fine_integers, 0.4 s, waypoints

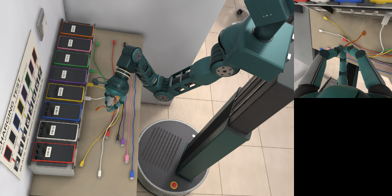R 402 249 164, -1 44 -90, 2 -90 -44, 0, tips 0 -8 154, 7 4 154, -4 3 154. Base. Camera 205 733 1228, 7 -49 -87, -89 -41 17
40196,24932,16428,-26906,-273,107,0,0,-834,15397,695,401,15441,-437,252,15360,0,0,0

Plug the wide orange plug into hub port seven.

39070,27112,12472,-26575,-3735,923,0,0,179,14929,-596,-336,14726,628,-370,14734,-8,1,-2
